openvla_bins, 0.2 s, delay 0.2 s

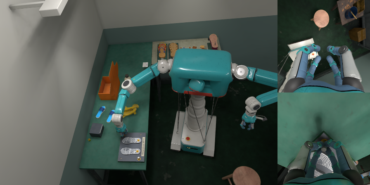R -126 325 1774, 14 64 76, 99 -3 -15, 8, tips 0 -9 122, 10 0 122, 0 12 122, -11 0 122. L 736 231 1509, 13 76 64, 27 59 -76, 28, tips 0 21 123, 21 0 123, 0 -20 123, -20 0 123. Base. Camera 1598, -14 -62 -77

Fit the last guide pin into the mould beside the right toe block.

128 129 130 128 128 128 0 128 128 128 128 128 128 128 128 128 128 128 128 128 128 128 128 128 128 57 128 128 128 128 128 128 128 128 128 128 128 128 128 128 128
